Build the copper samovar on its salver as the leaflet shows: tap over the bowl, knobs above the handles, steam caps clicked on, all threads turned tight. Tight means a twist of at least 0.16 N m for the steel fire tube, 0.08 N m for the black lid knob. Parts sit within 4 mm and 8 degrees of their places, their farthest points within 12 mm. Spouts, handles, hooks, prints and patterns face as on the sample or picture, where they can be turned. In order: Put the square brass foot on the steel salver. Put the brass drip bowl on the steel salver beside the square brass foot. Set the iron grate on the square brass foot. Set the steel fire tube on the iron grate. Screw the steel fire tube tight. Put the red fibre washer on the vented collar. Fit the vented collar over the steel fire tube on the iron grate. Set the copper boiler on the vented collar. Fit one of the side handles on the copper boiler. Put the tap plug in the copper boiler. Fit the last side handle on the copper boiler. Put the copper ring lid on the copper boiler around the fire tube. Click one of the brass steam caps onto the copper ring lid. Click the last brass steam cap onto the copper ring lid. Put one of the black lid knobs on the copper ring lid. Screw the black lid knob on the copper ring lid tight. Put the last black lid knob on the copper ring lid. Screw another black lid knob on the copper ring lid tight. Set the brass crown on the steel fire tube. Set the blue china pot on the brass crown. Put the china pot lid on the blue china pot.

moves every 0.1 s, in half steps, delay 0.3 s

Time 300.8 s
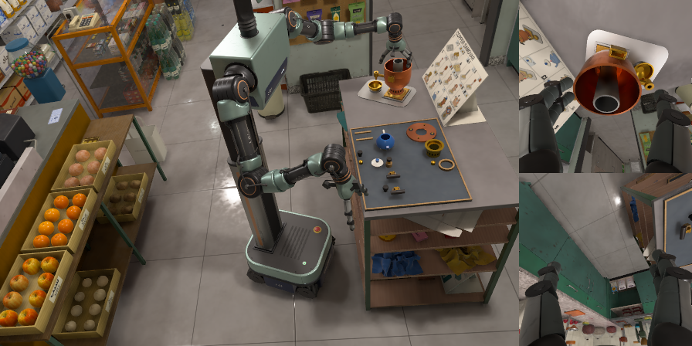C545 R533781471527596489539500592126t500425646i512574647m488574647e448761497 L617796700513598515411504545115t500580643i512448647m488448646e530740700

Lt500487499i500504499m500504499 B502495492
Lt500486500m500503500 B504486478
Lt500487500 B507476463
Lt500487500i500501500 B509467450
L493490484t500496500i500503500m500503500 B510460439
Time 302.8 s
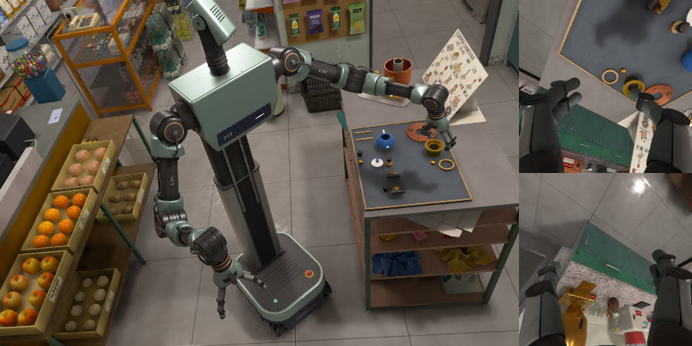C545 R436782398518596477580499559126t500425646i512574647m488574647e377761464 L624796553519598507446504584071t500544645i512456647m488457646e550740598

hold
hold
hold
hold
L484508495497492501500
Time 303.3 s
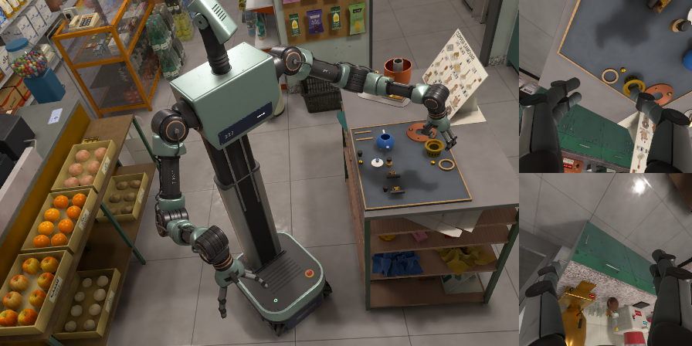C545 R437782398518596477580500560126t500425646i512574647m488574647e377760464 L625796554518598507446504584071t500544645i512456647m488457646e550740598

L464520485496480502500
L441538474492466505500
L425552466490456505500
L411562462489450507500
L407566460489446510500
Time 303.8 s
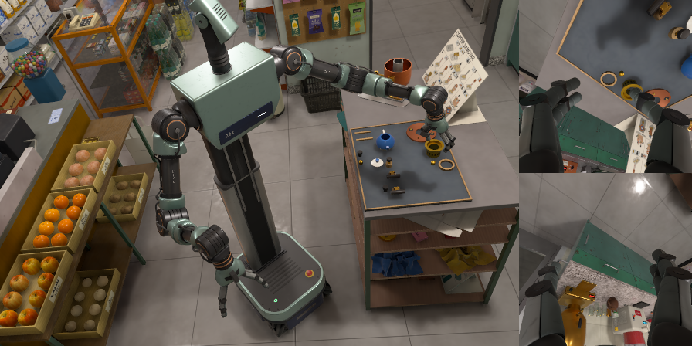C545 R437781399518596476580500560126t500425646i512574647m488574647e377761464 L622799553517598507440505580071t500544645i512456647m488457646e549741598

L407568460489442510500
L410568459492442509500
L415568463492444509500
L425564466495450509500
L445554476496460507500
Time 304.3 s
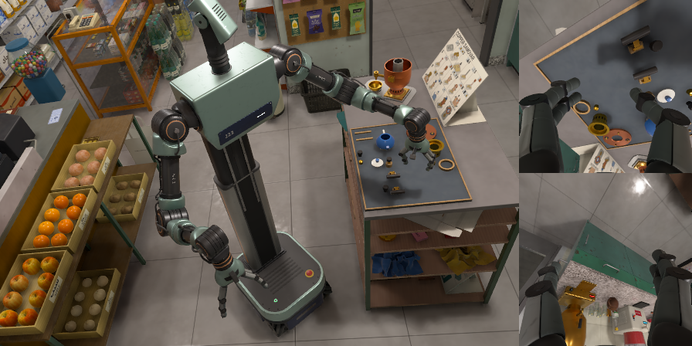C545 R437781399518596476580500560126t500425646i512574647m488574647e377761464 L600815543508600503410506544071t500544645i512456647m488457646e539752597

L466536486497474505500
L481520496498486503500
L491508499
hold
hold
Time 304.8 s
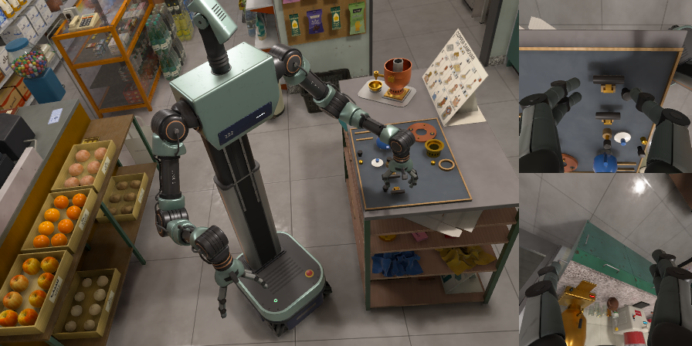C545 R437781399518596477580500560126t500425646i512574647m488574647e377761464 L584830535501600501400501507071t500544645i512456647m488457646e529761591

hold
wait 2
L500498500
hold
L500498500
hold
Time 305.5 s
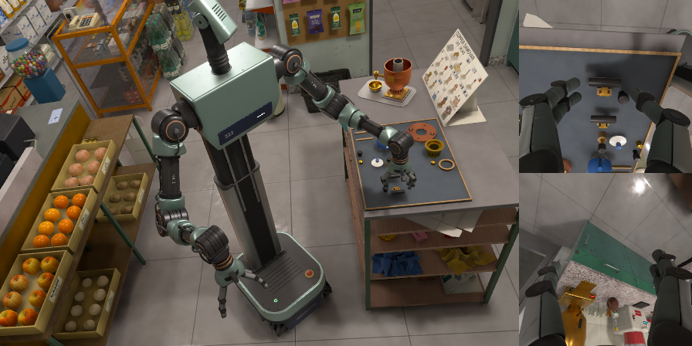C545 R437781399518596477580500560126t500425646i512574647m488574647e377761464 L583832534500600500400500503071t500544645i512456647m488457646e528762591

hold
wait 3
L497516501500498500500
L496534502500496500500
L496540502
L499532502
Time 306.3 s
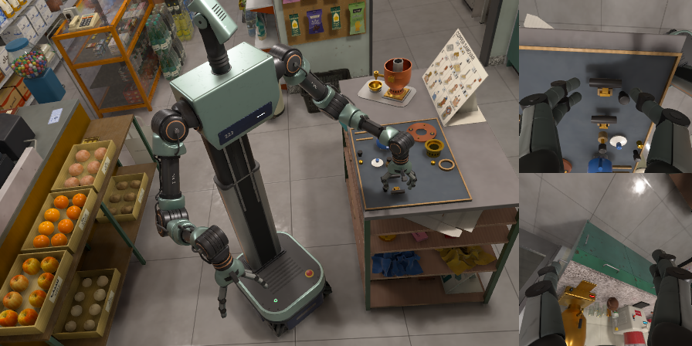C545 R437781399518596477580500560126t500425646i512574647m488574647e377761464 L583832534500600500400500503071t500544645i512456647m488457646e528762591

L499520502
hold
hold
hold
Lt500491500i500508500m500509500
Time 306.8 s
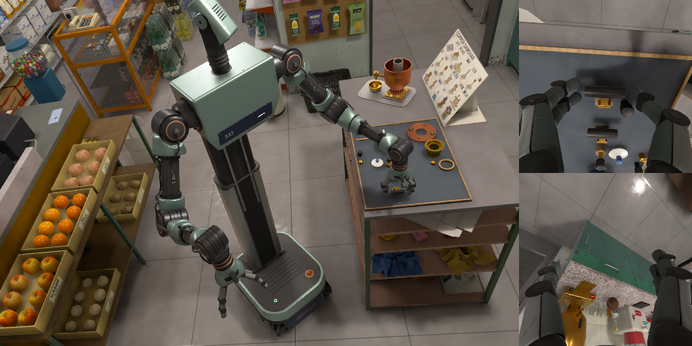C545 R437781399518596477580500560126t500425646i512574647m488574647e377761464 L583841534500600500400500502071t500544645i512456647m488457646e526763587

Lt500498500i500501500m500501500
Lt500494500i500504500m500504500
Lt500495500i500505500m500505500
Li500505500m500505500
Lt500495500i500505500m500505500
Lt500500501i500501500m500501500
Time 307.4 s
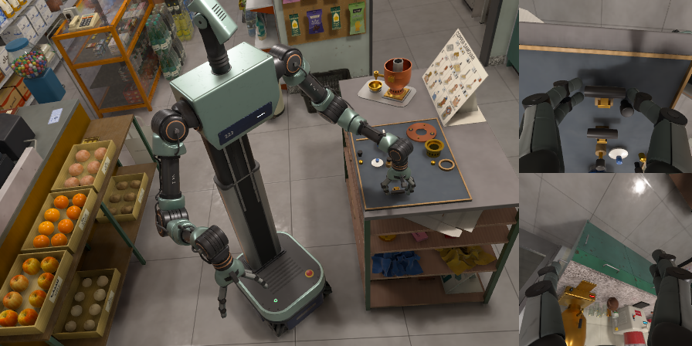C545 R437781399518596477580500560126t500425646i512574647m488574647e377761464 L583840534500600500400500502062t500539645i512460647m488461647e526763587

Lt500497500i500503500m500503500
Lt500493499i500505499m500505499
Lt500491498i500507499m500507499
hold
Lt500491498i500508499m500508499
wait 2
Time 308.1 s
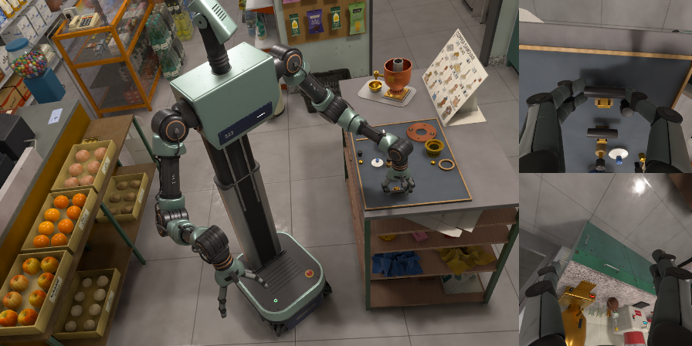C545 R437781399518596477580500560126t500425646i512574647m488574647e377761464 L583841534500600500400500502051t500534645i512465646m488466646e526763587

L497486501m500507499
L497474501
L499466502
L500466500
L499466502
L502464504498504499500
L512454514500512500500
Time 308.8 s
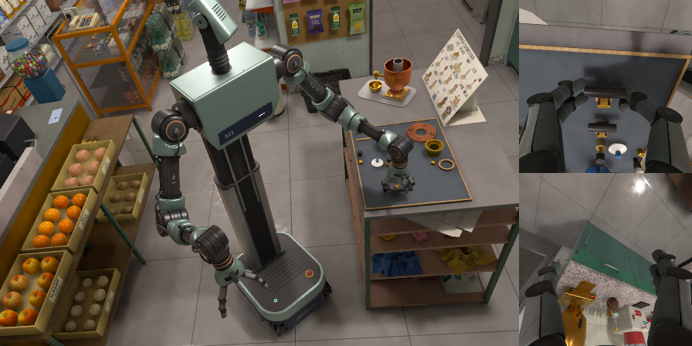C545 R437781399518596477580500560126t500425646i512574647m488574647e377761464 L583836534500600500400500502050t500534645i512466646m488467646e527763589

L523442528500522500500
L544436548500532500500
L561440565499540502500
L573444577499544502500
L577448582499546502500
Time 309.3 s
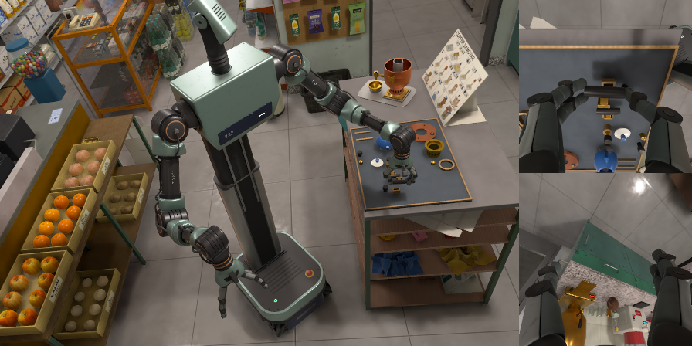C545 R437781399518596477580500560126t500425646i512574647m488574647e377761464 L585825537500600500401500510050t500534645i512466646m488467646e531759595

L577452582499544502500
L575454581497544501500
L573456577498542499500
L565460570500538500500
L550468556500530500500
